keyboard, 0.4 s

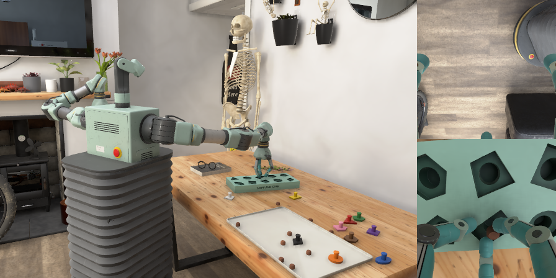R 296 549 1712, 0 100 0, -95 0 32, 22, tips 0 -22 146, 16 9 147, -15 8 148. L -606 323 1869, 0 100 0, 84 0 -55, 142, tips 0 82 147, 71 -41 147, -71 -41 147. Base. Camera 609, 0 21 98, 100 -2 0

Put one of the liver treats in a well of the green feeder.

R> z9 thumb 0 -5 0 index 6 2 1 middle -6 2 1
